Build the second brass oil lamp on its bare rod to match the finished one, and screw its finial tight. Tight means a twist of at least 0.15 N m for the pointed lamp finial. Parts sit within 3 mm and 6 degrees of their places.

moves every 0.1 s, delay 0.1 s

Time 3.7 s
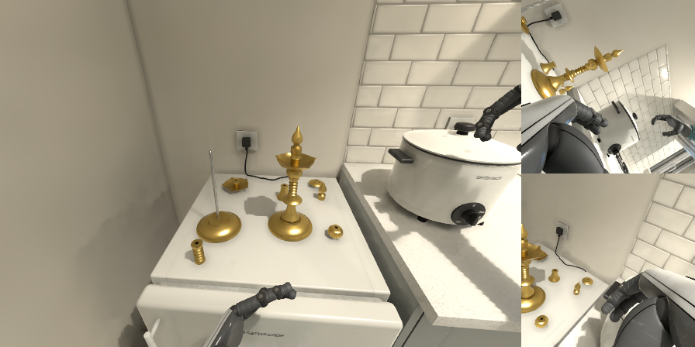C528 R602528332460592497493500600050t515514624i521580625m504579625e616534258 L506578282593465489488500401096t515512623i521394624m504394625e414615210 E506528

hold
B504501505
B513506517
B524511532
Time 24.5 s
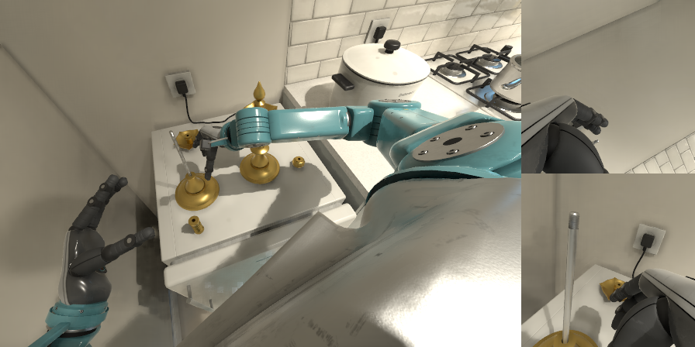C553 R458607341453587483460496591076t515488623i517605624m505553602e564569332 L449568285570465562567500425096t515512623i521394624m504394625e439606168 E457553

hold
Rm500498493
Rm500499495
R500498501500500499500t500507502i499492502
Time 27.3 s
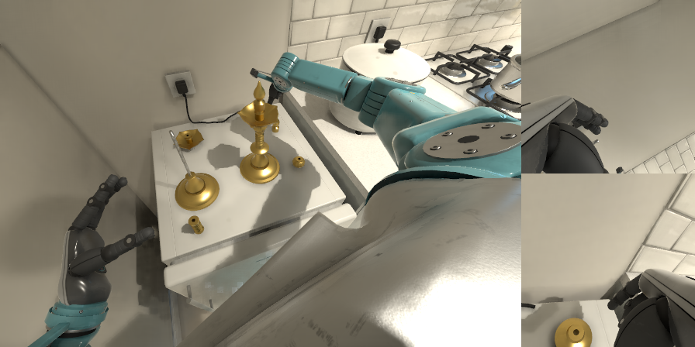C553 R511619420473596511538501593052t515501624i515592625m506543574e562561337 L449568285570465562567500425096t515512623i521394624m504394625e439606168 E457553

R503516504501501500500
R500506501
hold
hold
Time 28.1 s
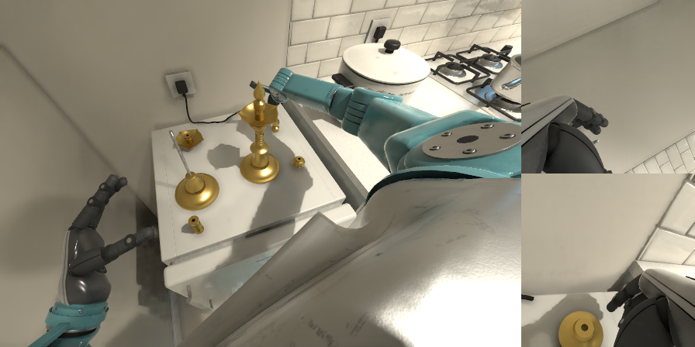C553 R508629423473596511539500592046t515505624i515588625m506543574e554566336 L449568285570465562567500425096t515512623i521394624m504394625e439606168 E457553

R491512504t500505500i500494500
R494509502t500505500i500494500
R497505501t500504500i500494500
Rt500504500i500500501
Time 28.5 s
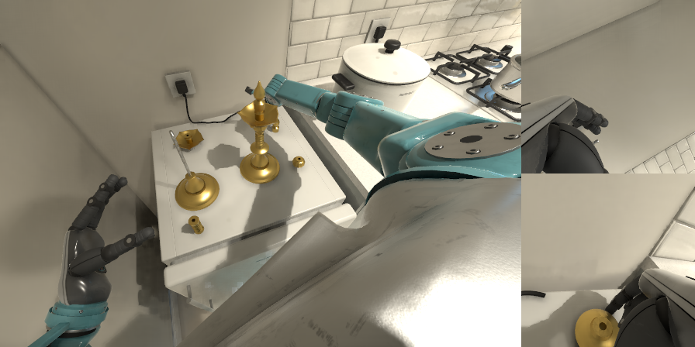C553 R505634425473596512539500592037t515510624i515582625m506543574e546568336 L449568285570465562567500425096t515512623i521394624m504394625e439606168 E457553

Rt500504500i500501500
Rt500503500i500495500
Rt501510500i501487499m500500497
Rt502517498i502481497
Rt501519498i502482497m500500497
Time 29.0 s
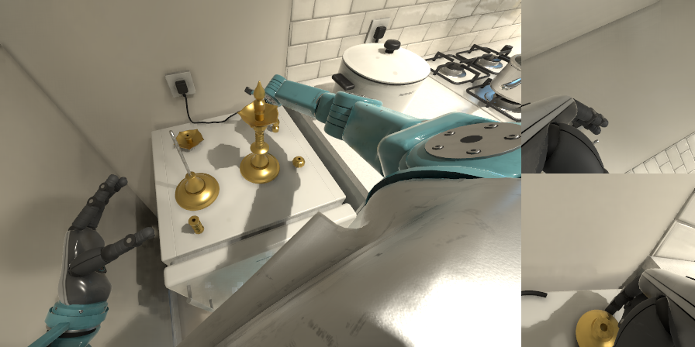C553 R505634425473595512539500592035t515511624i515579626m506543574e546568336 L449568285570465562567500425096t515512623i521394624m504394625e439606168 E457553

Rt501521497i502481497m500500497
Rm500500497
Rm500500497
Rt500520497m500500497
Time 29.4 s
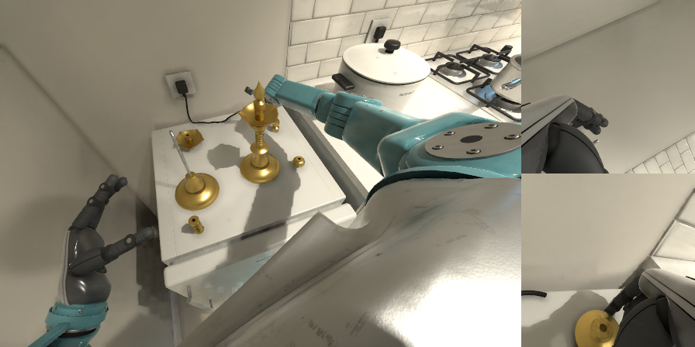C553 R505634425473595511539500592033t516512624i515577626m506543569e546568336 L449568285570465562567500425096t515512623i521394624m504394625e439606169 E457553

hold
Rm500500497
hold
Rm500500497
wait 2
Rm500501499
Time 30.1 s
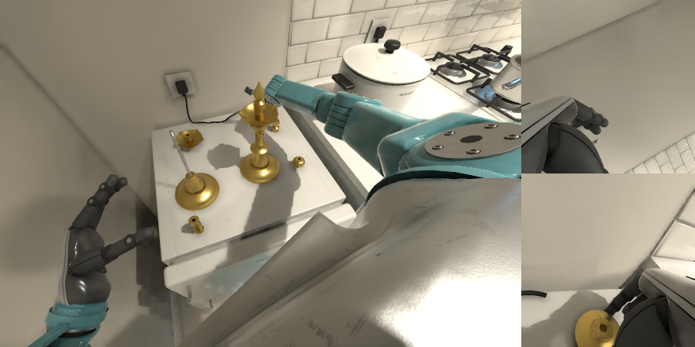C553 R505634425473595512539500592033t515512624i515577626m506544563e546568336 L449568285570465562567500425096t515512623i521394624m504394625e439606169 E457553

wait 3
R499497500
R498492499
R496483497
R494476494
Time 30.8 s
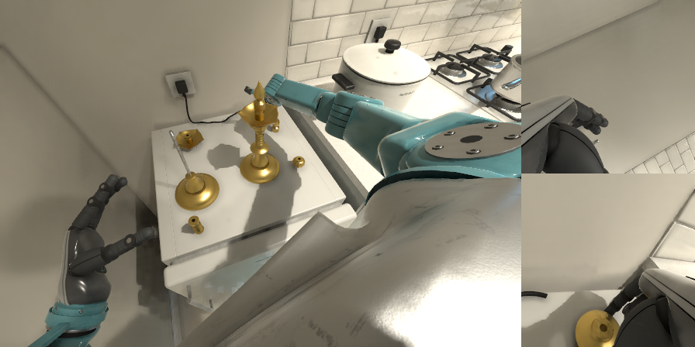C553 R505633425473596512539500592033t515513624i515578626m506544563e547568336 L449568285570465562567500425096t515512623i521394624m504394625e439606168 E457553

R492469491500501500500e514488504
R490463488
R488459484500499500500
R486457480500496500500
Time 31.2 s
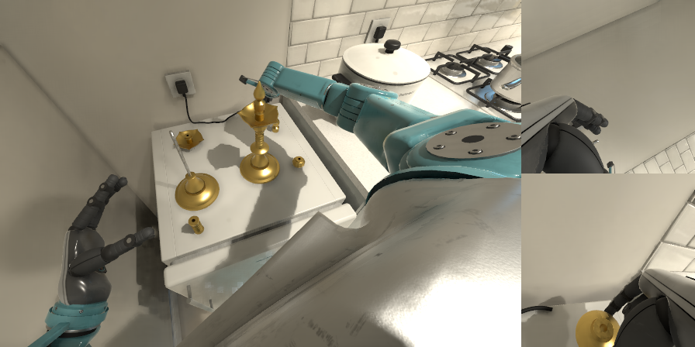C553 R501620421473596512540499592033t514513624i515578626m506544563e552564338 L449568285570465562566500425096t515512623i521394624m504394625e439606168 E457553

R484456476499493500500
R482457474499492500500
R481460472499490500500
R481464470499489500500
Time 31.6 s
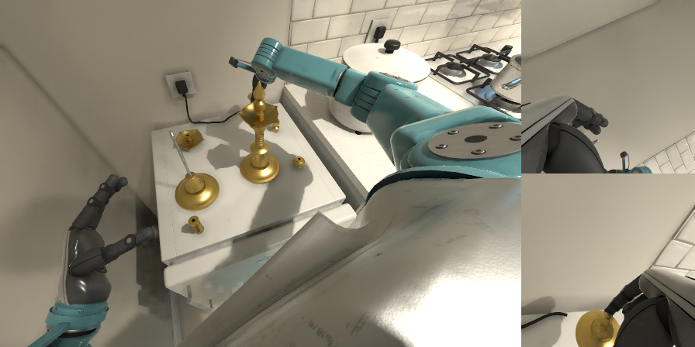C553 R495603412472596510533499595033t514513624i515578626m506544563e559559338 L449568285570465562566500425096t515512623i521394624m504394625e439606168 E457553

R481466467499488500500e508487502
R480468465500487501500
R478471463500486500500
R477473461499484500500
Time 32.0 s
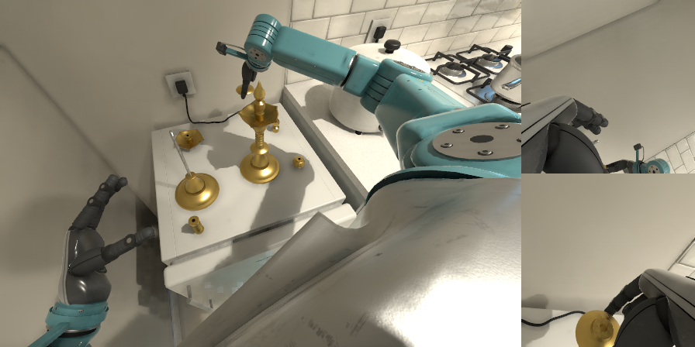C553 R486588398471595506516499599033t514513624i515578626m506544563e562554339 L449568285570465562566500425096t515512623i521394624m504394625e439606168 E457553

R475474459499483500500
R475475458499482500500
R475478456499482500500
R474481455499482500500e492496503
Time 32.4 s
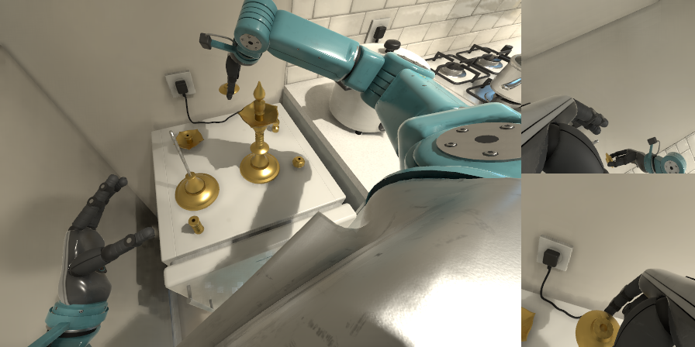C553 R476578381471596498492500600033t514513624i515578626m506544563e561552340 L449568285570465562566500425096t515512623i521394624m504394625e439606168 E457553

R474484455499481500500e488496504
R473485455499481500500e484498504
R473488455499482500500t502520497e481502503
R474490455500482501500e479502502
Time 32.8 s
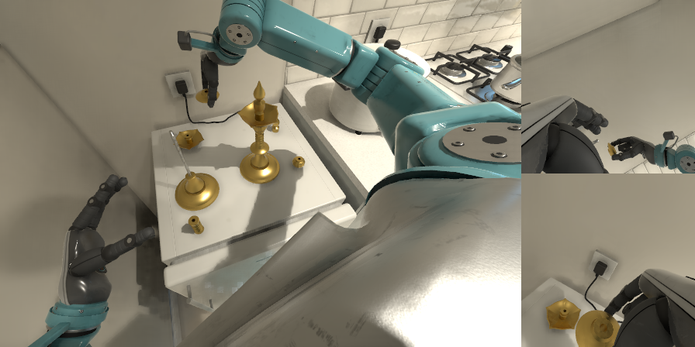C553 R465571361473596490466500594033t514513624i515578626m506544563e556551341 L449568285570465562566500425096t515512623i521394624m504394625e439606168 E457553

R476494458500483501500e480502502
R478497463499486500500e480502502
R482499470499489500500
R486501475500492500500
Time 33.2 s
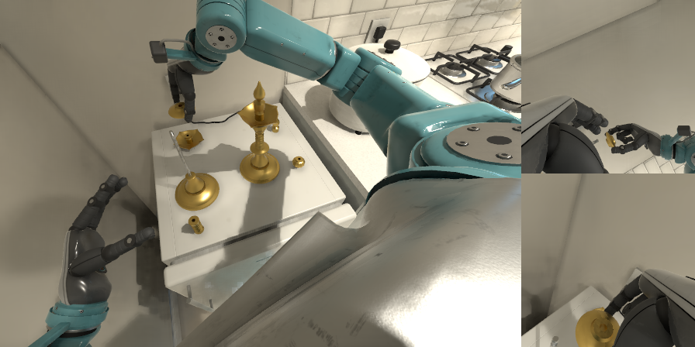C553 R455568344475596484445500583033t515513624i515578626m506544563e547552342 L449568285570465562566500425096t515512623i521394624m504394625e439606168 E457553

R490502483500495500500
R494503489
R497502495
hold
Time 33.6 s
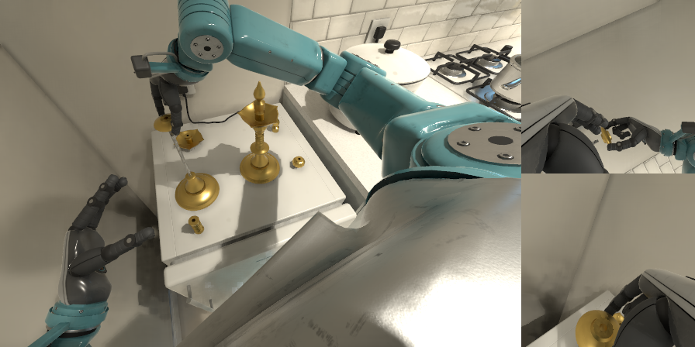C553 R450569335477596482438500578033t515513624i515578626m506544563e541553342 L449568285570465562567500425096t515512623i521394624m504394625e439606168 E457553

hold
hold
R500501502500500501500
R501503502500500502500
R501504502
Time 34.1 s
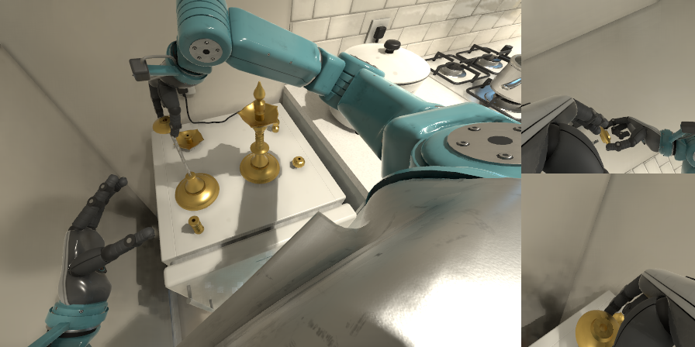C553 R450570335477595481438500578033t515513624i515578626m506544563e541554342 L449568285570465562567500425096t515512623i521394624m504394625e439606168 E457553

R500504500
R500504500
R500503500
R500503500
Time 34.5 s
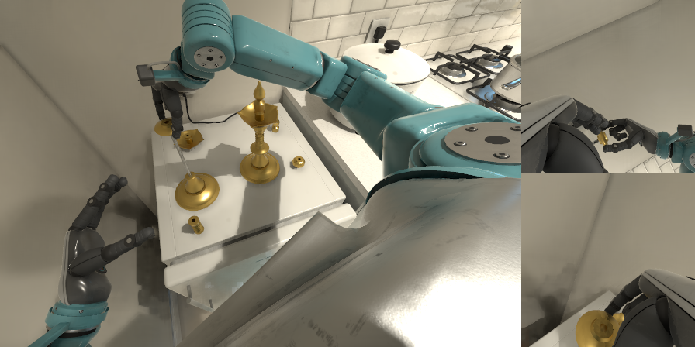C553 R450572336475595481438499578033t515513624i515578626m506544563e543555342 L449568285570465562567500425096t515512623i521394624m504394625e439606168 E457553

R500504500
hold
hold
hold
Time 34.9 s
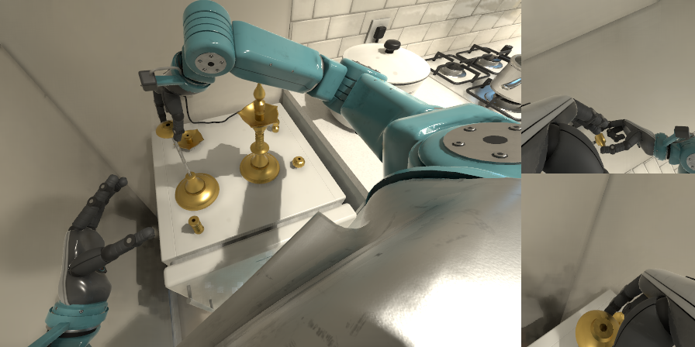C553 R450573336475595481438499578033t515513624i515578626m506544563e543556341 L449568285570465562566500425096t515512623i521394624m504394625e439606168 E457553

hold
R500505500
R500510500499500501500
R501513500497500504500
R502515500495500506500
